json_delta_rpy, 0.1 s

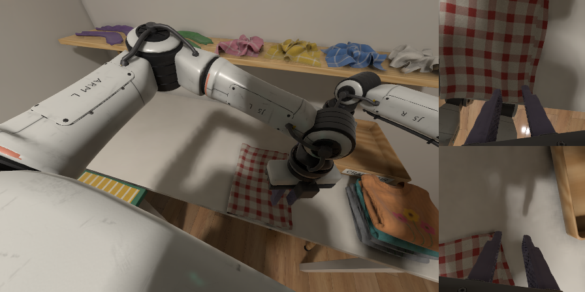R 597 -118 857, 16 3 -99, -22 -97 -6, 35. L 354 -67 867, 1 -6 -100, 41 -91 6, 34. Base. Head 24 49. Camera 141 32 1279, 60 26 -76, 41 -91 0

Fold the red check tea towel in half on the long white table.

{"right": {"position": {"x": -0.9, "y": 1.0, "z": 2.0}, "rotation": {"roll": 0.2, "pitch": 0.6, "yaw": -3.4}, "grip": 0.30}, "left": {"position": {"x": 5.4, "y": 17.4, "z": 1.0}, "rotation": {"roll": -0.1, "pitch": 0.2, "yaw": 3.5}, "grip": 0.30}}
